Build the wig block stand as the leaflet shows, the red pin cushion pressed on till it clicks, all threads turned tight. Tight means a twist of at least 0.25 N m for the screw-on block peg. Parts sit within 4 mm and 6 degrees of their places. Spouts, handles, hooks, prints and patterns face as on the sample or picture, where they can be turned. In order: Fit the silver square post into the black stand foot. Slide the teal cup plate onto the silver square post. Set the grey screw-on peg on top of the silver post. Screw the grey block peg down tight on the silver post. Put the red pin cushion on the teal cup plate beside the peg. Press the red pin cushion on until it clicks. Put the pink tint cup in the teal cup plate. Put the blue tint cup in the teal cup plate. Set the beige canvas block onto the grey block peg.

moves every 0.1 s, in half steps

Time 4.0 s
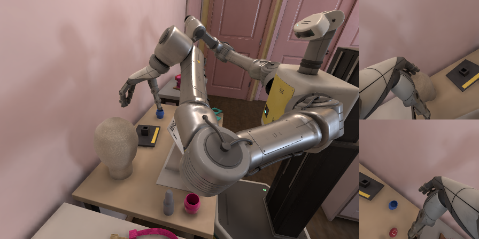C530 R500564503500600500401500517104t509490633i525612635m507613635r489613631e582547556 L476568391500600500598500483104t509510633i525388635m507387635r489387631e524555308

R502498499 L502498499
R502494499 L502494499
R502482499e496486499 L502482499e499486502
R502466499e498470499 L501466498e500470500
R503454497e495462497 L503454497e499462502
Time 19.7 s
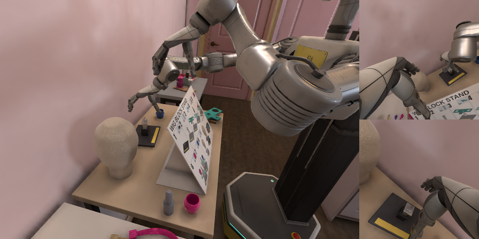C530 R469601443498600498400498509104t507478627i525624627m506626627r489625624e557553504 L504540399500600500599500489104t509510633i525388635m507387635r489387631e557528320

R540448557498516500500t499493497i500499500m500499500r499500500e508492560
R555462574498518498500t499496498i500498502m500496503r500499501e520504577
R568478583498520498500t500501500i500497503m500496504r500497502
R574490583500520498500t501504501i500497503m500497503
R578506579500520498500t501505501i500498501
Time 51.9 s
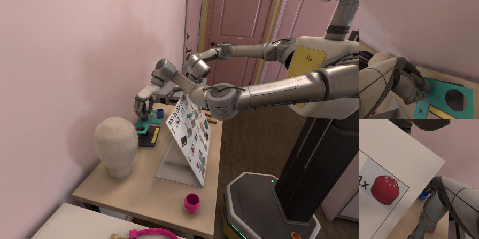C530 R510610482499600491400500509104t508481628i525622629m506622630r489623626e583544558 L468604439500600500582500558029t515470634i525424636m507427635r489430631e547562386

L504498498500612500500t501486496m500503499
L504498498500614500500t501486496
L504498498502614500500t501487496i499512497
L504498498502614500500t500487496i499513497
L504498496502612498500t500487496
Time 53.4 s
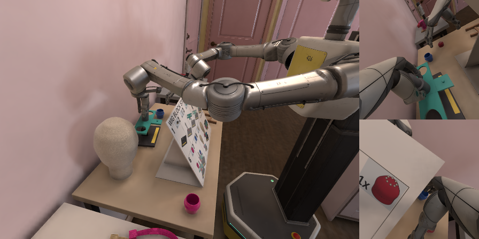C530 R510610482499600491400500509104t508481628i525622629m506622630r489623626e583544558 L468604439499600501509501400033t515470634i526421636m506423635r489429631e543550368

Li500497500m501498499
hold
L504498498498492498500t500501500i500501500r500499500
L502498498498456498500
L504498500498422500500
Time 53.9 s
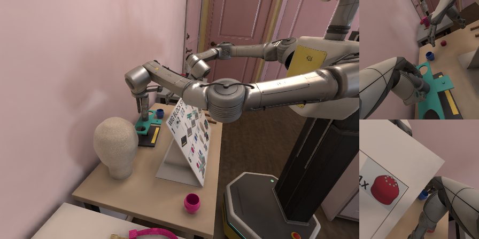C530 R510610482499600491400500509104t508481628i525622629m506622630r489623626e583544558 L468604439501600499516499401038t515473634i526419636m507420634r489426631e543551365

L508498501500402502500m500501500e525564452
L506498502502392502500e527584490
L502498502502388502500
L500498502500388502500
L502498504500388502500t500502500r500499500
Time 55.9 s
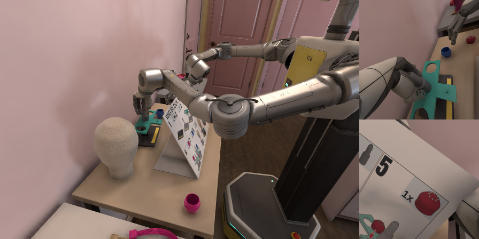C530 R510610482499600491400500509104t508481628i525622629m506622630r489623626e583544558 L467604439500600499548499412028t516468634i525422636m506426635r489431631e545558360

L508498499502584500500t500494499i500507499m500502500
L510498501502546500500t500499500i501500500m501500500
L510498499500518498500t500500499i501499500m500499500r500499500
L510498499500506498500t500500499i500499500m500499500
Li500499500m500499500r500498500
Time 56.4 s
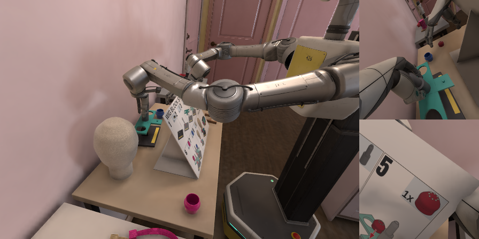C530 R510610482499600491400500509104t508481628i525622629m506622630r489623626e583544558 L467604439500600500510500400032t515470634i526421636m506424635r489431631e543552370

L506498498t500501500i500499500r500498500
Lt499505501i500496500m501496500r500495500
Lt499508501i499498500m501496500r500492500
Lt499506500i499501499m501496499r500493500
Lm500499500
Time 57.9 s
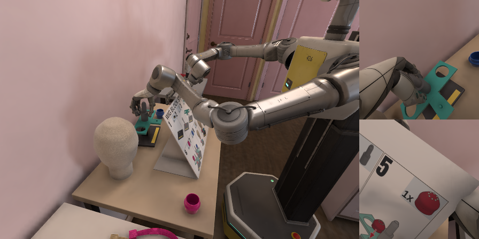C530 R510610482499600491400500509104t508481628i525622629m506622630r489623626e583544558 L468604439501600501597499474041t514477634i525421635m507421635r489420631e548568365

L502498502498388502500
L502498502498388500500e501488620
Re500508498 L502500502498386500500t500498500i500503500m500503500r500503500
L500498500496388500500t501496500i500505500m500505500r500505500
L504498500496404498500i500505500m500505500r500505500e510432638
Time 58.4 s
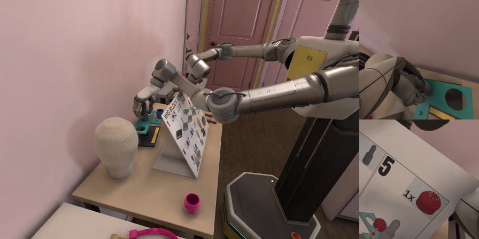C530 R510610482499600490400500509104t508481628i525622629m506622630r489623626e583545558 L467604440500600502572499570036t514476634i525424635m507423635r489423631e550565395

L506498500496442500500t500501500i500505500m500505500r500505500
L504496496498490502500t500499500i500501500m499500500r500505500e499480514
L504496494500546500500t500492499i500503499m500501499
L506498494500584500500t501485497i499506498m500502499
L506500496500602500500t501486497i499507498m500503499
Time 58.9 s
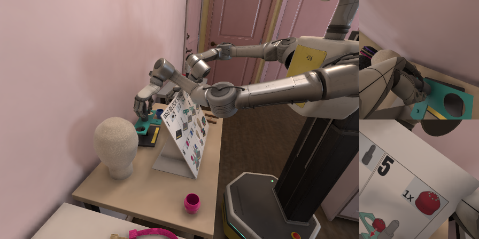C530 R510610482499600491400500509104t508481628i525622629m506622630r489623626e583545558 L467604440500600500576500565030t515473634i525427635m506426635r489430631e548563391

L504500496500610500500t501486497i499509498m500505499r500501500
L504500496500614500500t501487497i499510498r500502500
L504500496502614500500t501487497
L504500496502614498500t500487497
L504500496502612498500t500486497
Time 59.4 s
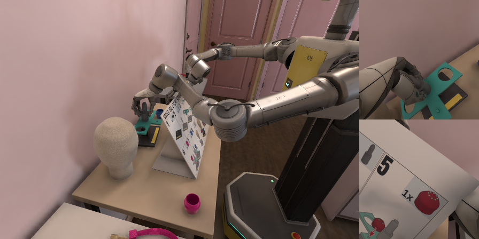C530 R510610482499600491400500509104t508481628i525622629m506622630r489623626e583545558 L468604440500600499595499469030t515472634i525427635m506427635r489432631e548566364

L502500496502608500500t500486497
L502500494502604500500t500486497
L502500494502602498500t500486497
L500500494502602498500t500487497i499509498
L502500498502580500500t500494498i500505499m500503499
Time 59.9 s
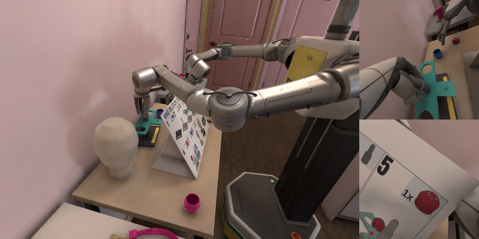C530 R510610482499600491400500509104t508481628i525622629m506622630r489623626e583545558 L467604439500600499528499404029t515472634i525426635m506426635r489432631e544554365

L504500498502542500500t500501500i500501500m500501500
L504500498500516500500i500499500m500499500r500499500
Lt500501500
Li500499500m500499500r500498500
Lt500501500i500499500m500498500r500498500
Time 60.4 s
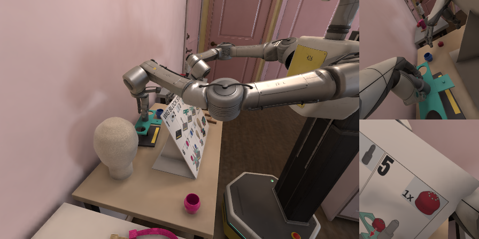C530 R510610482499600491400500509104t508481628i525622629m506622630r489623626e583545558 L467604439500600500509500400033t515474634i525424636m506425635r489430631e543552371

Lt499504500i500496500m500496500r500496500
L504496498i499496500m500496500
L504496498t500502500i500498500m500498500
Lr500499500
L502498496500474500500i500501500m500501500r500499500
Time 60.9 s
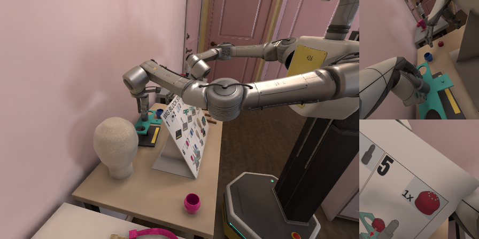C530 R510610482499600491400500509104t508481628i525622629m506622630r489623626e583545558 L467604439500600500511500401040t514477634i525421636m506421635r489426631e543552371

L504498496500434500500t500501500
L508498495500406500500r500499500
L508496499502398502500r500499500e519546459
L504498502502398502500
L502500502502394502500
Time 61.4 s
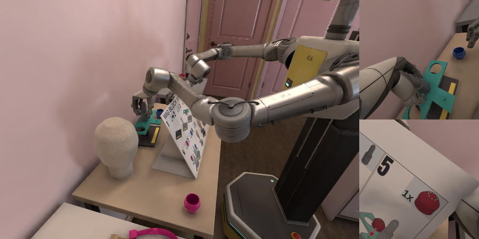C530 R510610482499600491400500509104t508481628i525622629m506622630r489623626e583545558 L468604439501600500583499444041t514478634i525421636m507421635r489425631e547561358

L502500502500390502500
L502498502500388500500i500501499
L502498502498386500500
L502498502498388500500e498496618
L502498502496388500500t500498500i500502500m500502500r500503500
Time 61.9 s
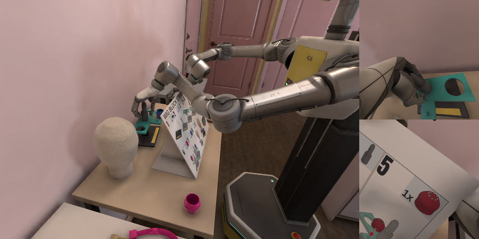C530 R510610482499600491400500509104t508481628i525622629m506622630r489623626e583545558 L467604439501600502590499543040t514478634i525422635m506421635r489425631e548567378

L502496500496388500500t501495500i500503501m500505500
L504498502496400500500m500505500r500503500e512438643
L506498500496436500500t500501500i500504500m500505500
L504494496498484502500t500499500i500501500m500501500r500502500
L504496494500542502500t500493499i499504499m500501500r500502500e488522439
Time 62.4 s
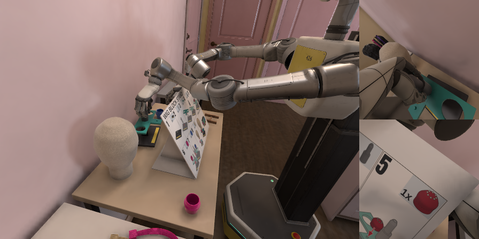C530 R510610483499600490400500509104t508481628i525622629m506622630r489623626e583545558 L467604440500600500553500585033t514476634i525426635m506428635r489429631e549558403

L504498494500582500500t501485497i499507498m500502499r500502500
L506500494500602500500t501484496i499509497m500504498
L506498498500608500500t501485497i499510498r500501500
L506498498500612500500t501486497m500504499r500501500
L504498498500614500500t501486497r500501500
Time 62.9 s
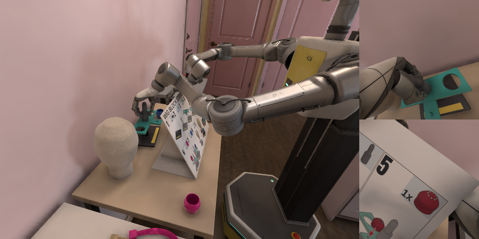C530 R510610482499600491400500509104t508481628i525622629m506622630r489623626e583545558 L468604440500600499600500502029t515472634i525426635m507427635r489431631e547566372

L504500496502614500500t500486497m500505499
L504500496502614498500t500487497
L504500496502610498500t500487496
L504500496502606498500t500487496i499512497
L502500494502602498500t500487497
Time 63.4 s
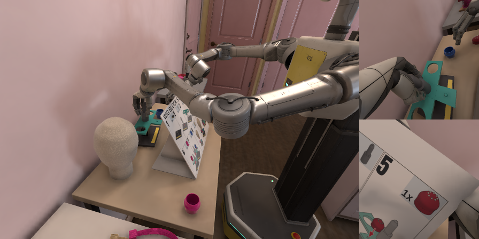C530 R510610482499600491400500509104t508481628i525622629m506622630r489623626e583545558 L468604439500600499563499422029t515471634i525425636m506427635r489432631e546558358

L502500494502602498500t500488497
L504498498502582500500t500494499i500506499m500503499
L506500500502546500500t500500499i499500500m500500501
L508498497500518500500t500500499i500499500m500499500r500499500
Lt500500499i500499500m500499500
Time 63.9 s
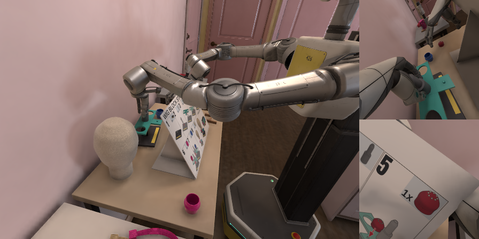C530 R510610482499600491400500509104t508481628i525622629m506622630r489623626e583545558 L467604439499600501509501400032t515472633i525423636m506425636r489431631e543551369

Lt500501500i500499500m500499499r500498500
L504500498m500499500r500498500
Lt499504501i500496500m500497500r500496500
Lm500497500
L504498498500480500500i500498500m500497500
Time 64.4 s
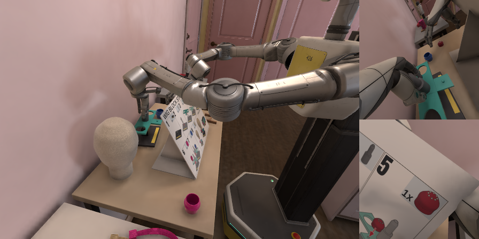C530 R510610482499600491400500509104t508481628i525622629m506622630r489623626e583545558 L467604439500600500509500400039t514475634i525419636m506422635r489427631e543551370

L504498496498440500500t500501500i500501500m500499500r500499500
L506496496500414500500m500501500
L506496500502406500500
L504498500502404502500
L502500502500402502500
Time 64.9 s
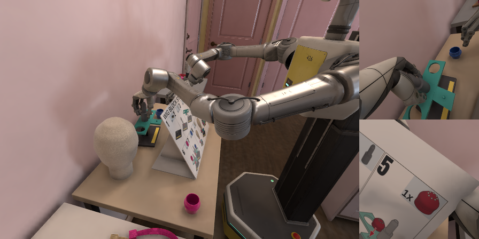C530 R510610482499600491400500509104t508481628i525622629m506622630r489623626e583545558 L468604439501600500579499438041t514476634i525420636m506420636r489426631e546558357

L502500502500402502500m500502499e504528532
L502498500500404502500
L502498500500404502500
L502498500500402500500m500499501r500499500
L502498500498402500500
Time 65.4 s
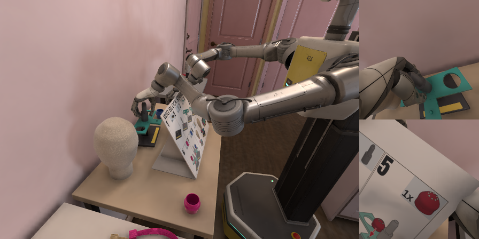C530 R510610482499600491400500509104t508481628i525622629m506622630r489623626e583545558 L468604439501600502597499523040t514476634i525420636m506421636r489426631e547564370

L502498502496404500500r500498500e500486616
L502496502496404500500t500497500i500505499m500504499r500503500
L500496500498404500500t501496500i500506499m500506499
L504498498498422500500t501496500i500505500m500506500
L506496498496456500500t500501500i500504500m500505500
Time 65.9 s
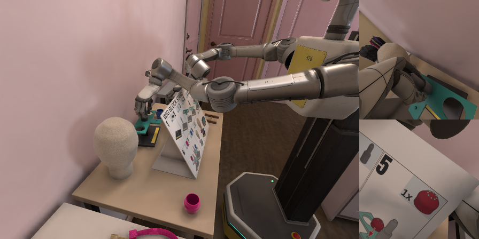C530 R510610483499600491400500509104t508481628i525622629m506622630r489623626e583545558 L467604440500600501556499583032t515474634i525425635m506426635r489428631e549559400

L504498496498504500500t500497500i500501500m500499500r500501500
L504498496500552500500t501491498i500503499m500500499
L504498494500580500500t501487497i499504499m500500499e484530393
L504500496500590500500t501488497i499506498m500502499
L504500498500592500500t501488497i499508498
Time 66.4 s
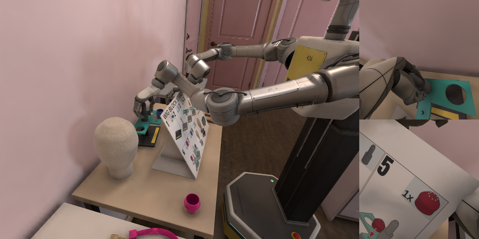C530 R510610482499600491400500509104t508481628i525622629m506622630r489623626e583545558 L468604439500600500590500543029t515471633i525424635m506428634r489429631e547563383

L504498498500592500500t500488497i499510497e499504400
L504500496502592500500t500488497i499511498m500503500r500501500
L504500496502594498500t500488498
L504500496502594498500t500488497
L504500498502592500500t500488497m500503499e498474450
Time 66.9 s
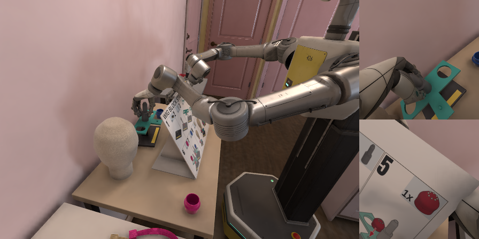C530 R510610482499600491400500509104t508481628i525622629m506622630r489623626e583545558 L468604439500600499592500461028t515470634i525424635m506428635r489430631e547562361

L504500498502572500500t500489497i499512497
L504500498502536500500t500489497
Lt500489497
L506500498502500498500t500489497
Lt499489497
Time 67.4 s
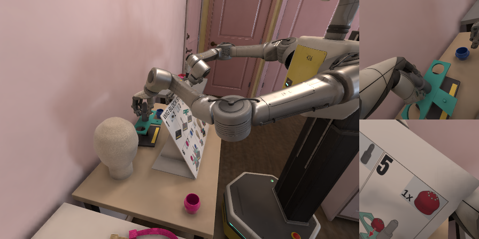C530 R510610482499600491400500509104t508481628i525622629m506622630r489623626e583545558 L468604439499600500580501440028t515469634i525423635m506427635r489430631e546559356

Lt499489497
L506500500500504498500t501478493i499519495m500507498
L506502500500512498500t503464485i498527491m500511496
L506504500500520500500t503461482i497529490m500513495
L506506500500526500500t503461482i497531489m500514495r500501500
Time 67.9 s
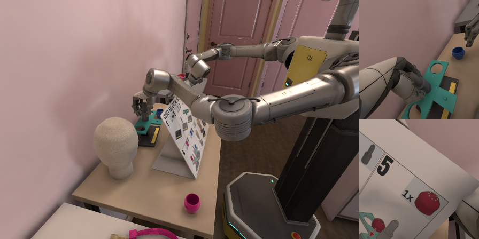C530 R510610482499600491400500509104t508481628i525622629m506622630r489623626e583545558 L468605439499600501575501434026t516468633i525423635m506428635r489430631e546558356

L506506500498536498500t503462482i497531489r500502500
L506508498498548498500t503462482
L506508500500560498500t503463483
L508510497498564496500t503464483
L508510497498564498500t503465484i495530489
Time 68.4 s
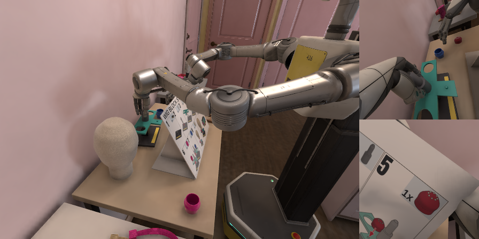C530 R510610482499600491400500509104t508481628i525622629m506622630r489623626e583545558 L467605439499600500534500406026t516467633i526423635m506428635r489432631e544553360

L510510497498558498500t502465485i496530490
L512510497500542498500t502466485m500513495
L512510497500522496500t502465485m500514495
Lt504463483i496527492m500512496
L514510497498504498500t504464484i496526492
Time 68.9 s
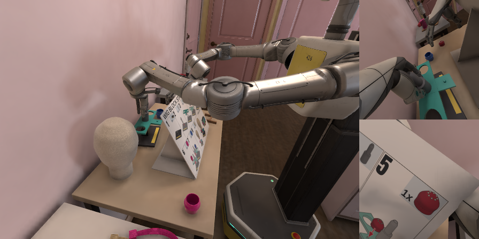C530 R510610482499600491400500509104t508481628i525622629m506622630r489623626e583545558 L467605439499600501510501401026t516467633i525423636m506427635r489432631e542550369

Lt504465484
Lt504466485i497526492m500512496
Lt504466485
L512508497t502482494i499513497m500506498
L512504499t500499500i501500500m501500500
L512500501t500501500i501500500r500499500
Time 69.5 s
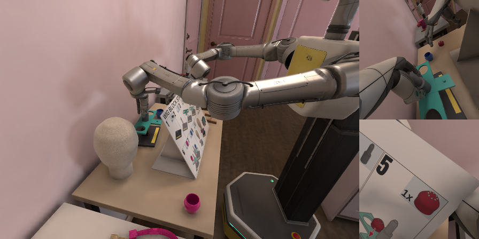C530 R510610482499600491400500509104t508481628i525622629m506622630r489623626e583545558 L467605439499600500509500400029t515468633i525421636m505426635r489432631e542550370

L512498501i501500500m501500500
Lt500500499i500499500m500499500r500498500
Lr500498500
Lt499504500i500496500m501496500r500495500
Lt499509501m502494500r500491500
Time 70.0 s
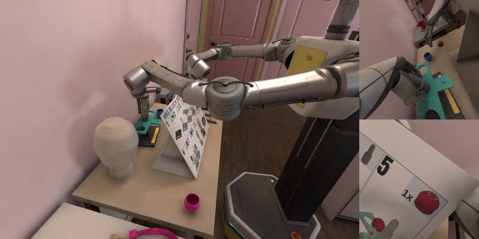C530 R510610482499600491400500509104t508481628i525622629m506622630r489623626e583545558 L468604439500600500509500400034t515471633i525419636m505423635r489429631e542550369

Li500498500m502495500r500492500
Lt499504501i499501500m501498500r500495500
Li499503499m500501500
L502496498500494500500i500503499m500503500
L502496498500460500500i500503500
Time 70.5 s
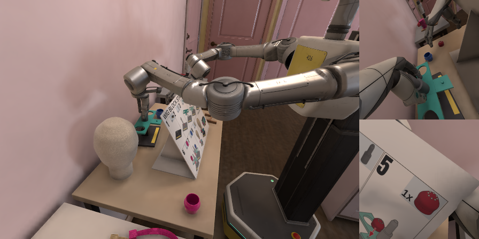C530 R510610482499600491400500509104t508481628i525622629m506622630r489623626e583545558 L468604440500600500514500401042t514478634i525420635m507420635r489421631e543550369

L504498498500422500500
L508500497500404500500e522558446
L506498500502396502500t500499500r500501500e525576482
L502498502502392502500t501495500i500504500r500504500
L502498502500390502500t501494500i500501500m500501500r500505500
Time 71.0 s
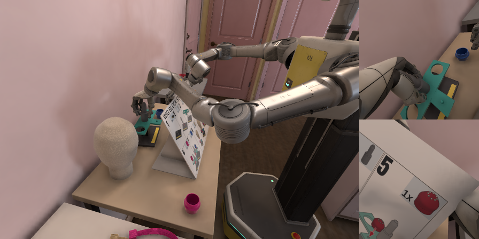C530 R510610482499600491400500509104t508481628i525622629m506622630r489623626e583545558 L468604440501600500581499442040t514476634i525422636m507420636r489422631e547563359

L502498500500414502500t501495500r500505500
L502498498500452502500t500499500i500502500r500504500
L502498498498498502500t500495499i500506499m500503499
L502500498498536502500t501490497i499509498m499504499r500502500
L502500496500554500500t501487497i499510498m499505499
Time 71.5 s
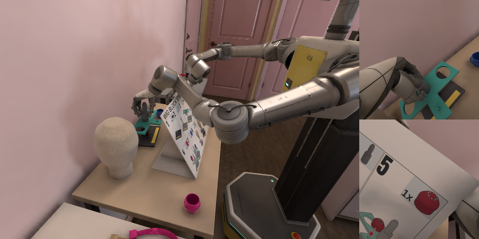C530 R510610482499600491400500509104t508481628i525622629m506622630r489623626e583545558 L468605440500600500593500462030t515470634i525424635m506423635r489428631e548566362

L502500496500558500500t501487497
L502500498500546500500t500488497i499511498
Lt500489497i499512497
Lt500490497m501504499
Lt500490497
Lt499490497
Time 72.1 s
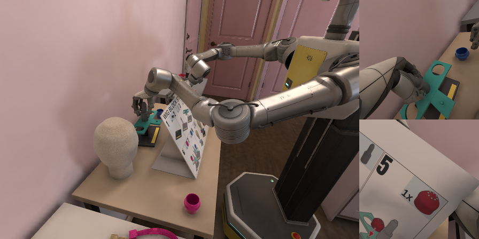C530 R510610482499600491400500509104t508481628i525622629m506622630r489623626e583545558 L468605440500600500581500441029t516468633i524423636m506423635r489429631e548563359

L504500498500508500500t501477492i499519494m500508497
L504502498500516500500t503463484i498528491m500512496
L504504496500522500500t503462482i498529490
L504504496500526500500t503462482i498529490m501513496r500501500
L504506498500538498500t503462483i498530490
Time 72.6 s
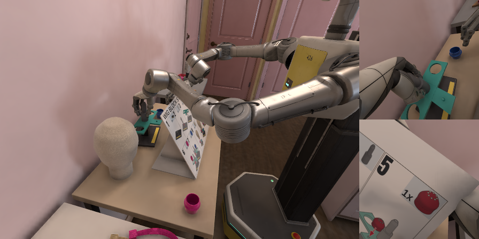C530 R510610482499600491400500509104t508481628i525622629m506622630r489623626e583545558 L468605440499600500570500429027t516467633i525423635m506423635r489429631e547562358

L504506498500552498500t503463483
L504506498500562500500t503463483
L504508498500568500500t503463483m500514496
L504508498500566498500t502463483
L504508498500560498500t502463483
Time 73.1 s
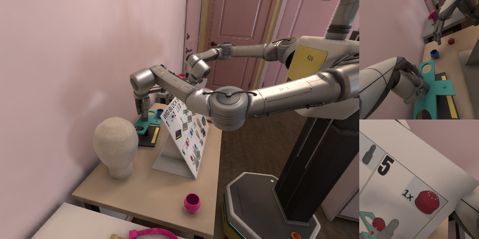C530 R510610482499600491400500509104t508481628i525622629m506622630r489623626e583545558 L468605439499600500530500404026t516466633i526424636m504424635r489430631e544555364

L506508500500546498500t502464483m503514495
Lt502464483i495530489
L508508501498512498500t502464483
Lt501464484
Lt501464484
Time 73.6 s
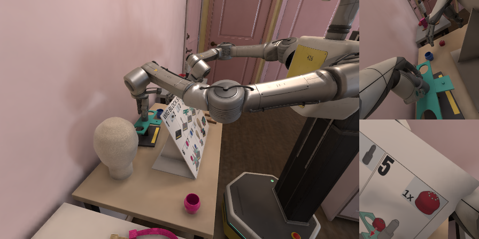C530 R510610482499600491400500509104t508481628i525622629m506622630r489623626e583545558 L467605439500600500512501401026t516466633i525423636m503425634r489430631e543553370

Lt501464484
Lt501466485i497529490m503513496
L508504501t500483494i499515496m501506498
L508498501t500501500i500500501m500501500
L506496502i500499500m501499500r500499500
L506494500500506500500m501499500
L506490500t500499500i500499500m500499500r500498500
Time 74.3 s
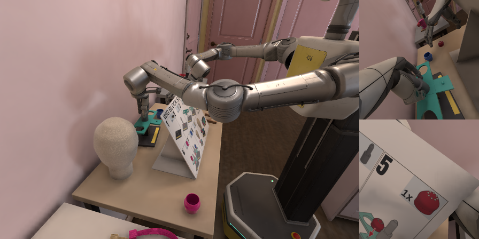C530 R510610482499600491400500509104t508481628i525622629m506622630r489623626e583545558 L468605439500600500510500400031t515470633i525422636m503423635r489429631e543552370

L506486498t500500499i500498500m500499500r500497500
L504464498t500502500i500496500m500496500r500495500
L504434498t500503499
L504418500t500502500i500499500
L504424500t499504501i500502499m502500500
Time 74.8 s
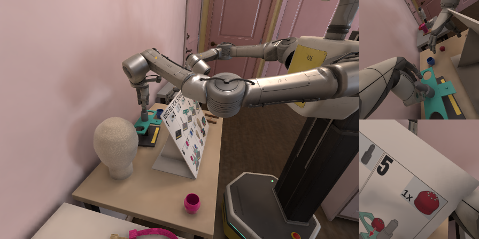C530 R510610482499600491400500509104t508481628i525622629m506622630r489623626e583545558 L468591440500600500509500400038t515472633i525419636m503418635r489424631e542547368

L506432498498494500500t500500501i500506499m504503500r500502500e494460494
L514438495494484498500t500499501i500506499m503504500r500502500e495464482
L528438492488468497500i500504500m502504500e500472466
L543436491484452495500i500503500m500504500
L555438490479444491500t500501500i500499500m500501500
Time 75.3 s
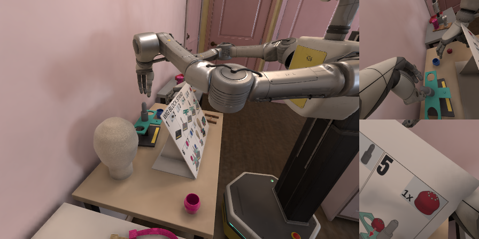C530 R510610482499600491400500509104t508481628i525622629m506622630r489623626e583545558 L475574438504599490536490407031t515472634i525426635m506424635r489426631e541538360

L561444488479442489500t501490498i499505499m500502500
L563454487481440487500t500500501i500501500
L563460485483440485500t500497499i500501500
L563468483483440481500t499505501i500498501m500501501
L561474484484440479500
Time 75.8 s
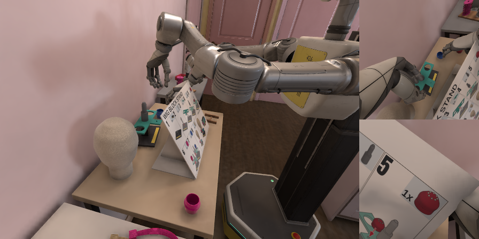C530 R510610482499600491400500509104t508481628i525622629m506622630r489623626e583545558 L492563434525595481576469443029t515470634i525426635m506425636r489426631e542529354

L557488484488442479500m500501500
L551504484490444479500
L537516487493456482500
L520522493495476488500
L510520497498490494500
